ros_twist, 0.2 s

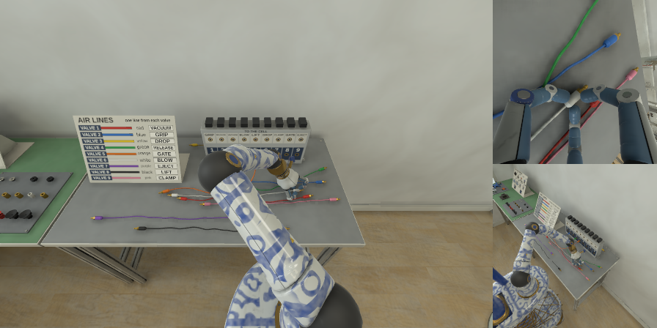R 527 -74 858, 4 -54 -84, -83 -49 27, 19, tips 0 -17 132, 16 9 133, -16 9 132. Base. Head 0 48. Camera 19 151 1594, 67 0 -74, 0 -100 0

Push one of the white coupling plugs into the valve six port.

twist: {linear: {x: -0.011, y: -0.004, z: -0.006}, angular: {x: 0.00, y: 0.00, z: 0.00}}
gripper: {position: 0.012}
thumb: {thumb_x: 0.000, thumb_y: 0.010, thumb_z: 0.002}
index: {index_x: -0.008, index_y: -0.004, index_z: 0.000}
middle: {middle_x: 0.008, middle_y: -0.002, middle_z: 0.000}
cmd_vel: {linear: {x: 0.000, y: 0.000}, angular: {z: 0.00}}
head: {pan: 0.00, tilt: 0.00}
